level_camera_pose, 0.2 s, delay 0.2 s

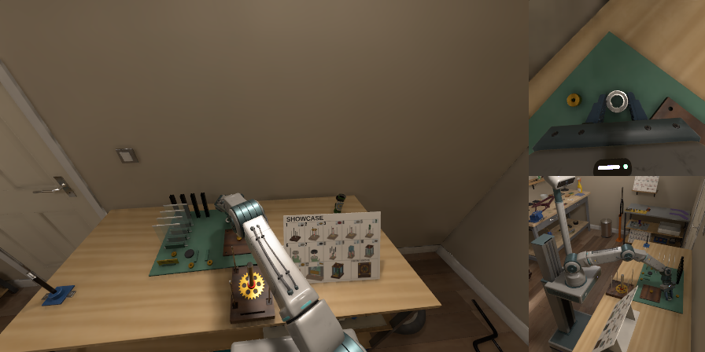R -133 785 732, 31 87 38, 78 0 -63, 38. Base. Camera 810, 0 55 83, 100 0 0
R467696433531587538578500437038 B500500500

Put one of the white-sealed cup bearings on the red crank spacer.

R470680416536587534568500427028
